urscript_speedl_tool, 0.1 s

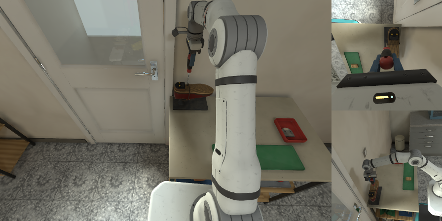R 128 447 692, 1 100 2, -8 -2 100, 31. Base. Head 5 50. Camera 820, 0 77 64, 100 0 0

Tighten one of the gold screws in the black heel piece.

speedl(in_tool([0.096, 0.081, 0.009, -0.02, -0.02, -0.05]), a=5)
rq_move(204)
set_base([0.000, 0.000, 0.00])
set_head([0.00, 0.00])
